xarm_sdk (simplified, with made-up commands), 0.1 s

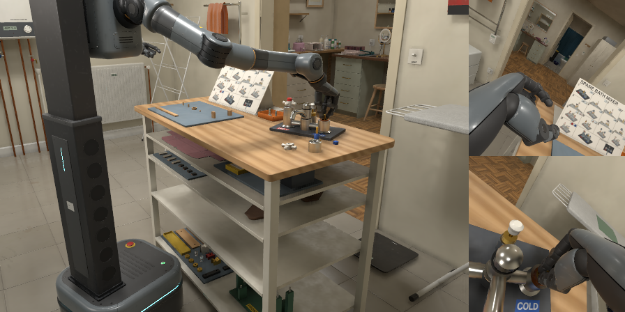R 536 -658 935, -2 0 -100, 95 -32 -2, 0, tips 16 36 124, 24 49 124, 6 57 125, -13 41 61. L 587 358 1109, 19 -91 -38, -98 -21 0, 19, tips 17 -22 124, 26 -71 125, 6 -44 75, -13 -40 67. Base. Camera -808 -1314 1288, 73 60 -34, 63 -78 -1
right.set_servo_cartesian([536.3, -657.6, 935.3, -179.1, 0.4, 71.6])
right.set_gripper_position(4)
right.move_thumb(16.2, 36.0, 123.8)
right.move_index(23.6, 48.9, 124.4)
right.move_middle(5.6, 56.9, 125.1)
right.move_ring(-13.3, 41.5, 61.1)
left.set_servo_cartesian([587.4, 357.8, 1108.7, -179.9, -67.8, -78.2])
left.set_gripper_position(170)
left.move_thumb(16.5, -21.6, 123.7)
left.move_index(25.7, -71.1, 125.0)
left.move_middle(5.6, -43.5, 74.9)
left.move_ring(-13.1, -40.3, 66.7)
base.move(0.0, 0.0, 0.0)

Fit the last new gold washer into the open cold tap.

right.set_servo_cartesian([536.2, -657.6, 936.0, -179.1, 0.4, 71.5])
right.set_gripper_position(132)
right.move_thumb(16.6, 28.3, 123.9)
right.move_index(24.6, 61.3, 124.8)
right.move_middle(5.6, 65.4, 125.1)
right.move_ring(-13.3, 41.0, 63.1)
left.set_servo_cartesian([587.2, 358.1, 1108.7, -179.9, -67.8, -78.2])
left.move_thumb(16.7, -20.8, 123.5)
left.move_index(26.0, -71.6, 124.8)
left.move_middle(5.6, -43.5, 75.0)
left.move_ring(-13.2, -39.8, 66.3)
